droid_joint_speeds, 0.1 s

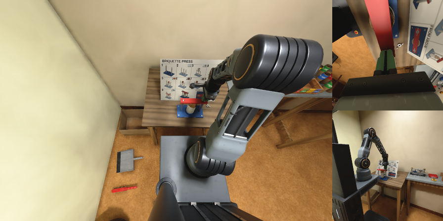R joints 12 17 127 0 36 78, 406 -74 998, 1 0 -100, 100 -2 1, 3. Torso joints 584. Base. Head 0 62. Camera 4 167 1593, 47 0 -88, 0 -100 0

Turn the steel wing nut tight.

[-0.01, 0.00, 0.00, -0.01, 0.00, 0.01, 0.76, 0.000, 0.000, 0.000, 0.00, 0.00, 0.00]
